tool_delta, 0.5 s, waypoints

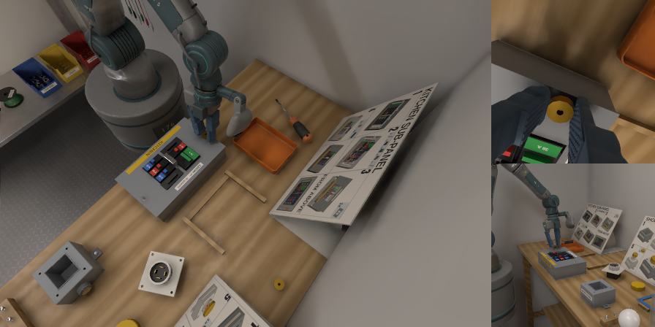R -105 627 410, -8 98 -18, 86 -3 -52, 24. Base. Camera 713, 0 89 45, 100 1 0

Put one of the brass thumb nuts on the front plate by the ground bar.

R488494503527496631488 B500500500
